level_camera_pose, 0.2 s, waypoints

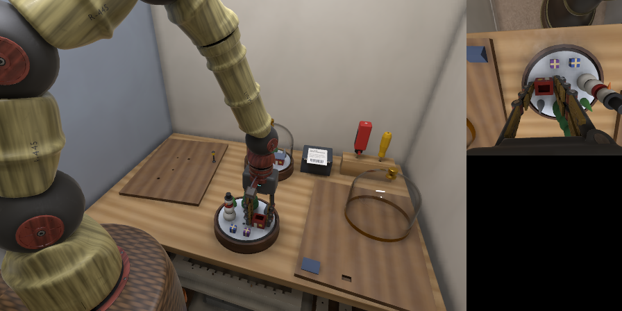R 59 598 571, 0 100 0, -94 0 34, 47. Base. Camera 668, -2 54 84, 100 3 0
R515649393500600500406500534047 B500500500

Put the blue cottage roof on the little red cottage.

R520635388500600500406500534059 B500501500
